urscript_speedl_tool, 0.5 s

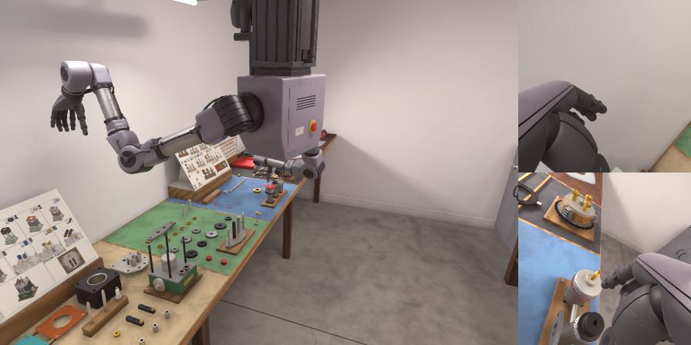R 91 661 1704, 0 100 0, 67 0 74, 69, tips 15 -12 123, 25 101 126, 5 43 75, -11 40 66, -27 37 59. L -646 248 1106, 0 100 0, 80 0 -60, 96, tips 15 12 123, 26 -105 124, 5 -106 125, -16 -106 122, -40 -102 103. Base. Camera 1618, 0 35 94, 100 0 0

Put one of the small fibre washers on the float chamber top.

speedl(in_tool([0.104, -0.148, 0.029, 0.01, 0.01, -0.45]), a=5) # right
rq_move(136) # right
set_thumb([0.001, 0.036, -0.011]) # right
set_index([-0.002, -0.027, -0.001]) # right
set_middle([0.000, 0.000, 0.000]) # right
set_ring([0.000, 0.000, 0.000]) # right
set_little([0.000, 0.000, 0.000]) # right
speedl(in_tool([0.000, 0.000, 0.000, 0.00, 0.00, 0.00]), a=5) # left
rq_move(0) # left
set_thumb([0.000, 0.000, 0.000]) # left
set_index([0.000, 0.000, 0.000]) # left
set_middle([0.000, 0.000, 0.000]) # left
set_ring([0.000, 0.000, 0.000]) # left
set_little([0.000, 0.000, 0.000]) # left
set_base([0.000, 0.000, 0.000])
